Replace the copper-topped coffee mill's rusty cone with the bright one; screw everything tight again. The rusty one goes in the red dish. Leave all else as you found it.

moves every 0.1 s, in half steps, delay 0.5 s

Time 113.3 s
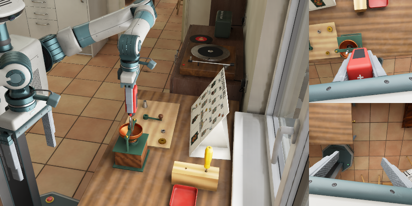C532 R423657423500600500464500407128e340587401 L481689534500600500485500401042e488618619

L637528462e517538425
L624558466e517548425
L606588472e517562431
L578614480e516572448
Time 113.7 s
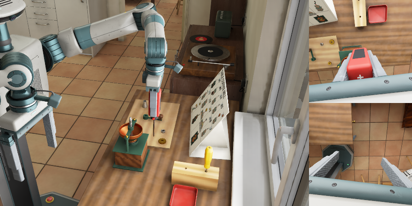C532 R423658423500600500464500407128e340587401 L504688527499600500485500401042e490621612

L552624489e514578465
L528610495e510564479
L511584499
L502548501498500499500
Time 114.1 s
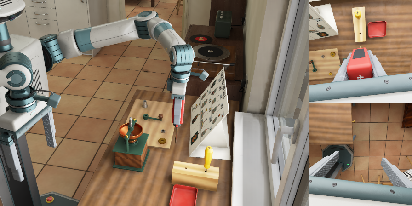C532 R423658423500600500464500407128e340587401 L526694521499600500485500401042e493626601

hold
hold
L499498502
hold
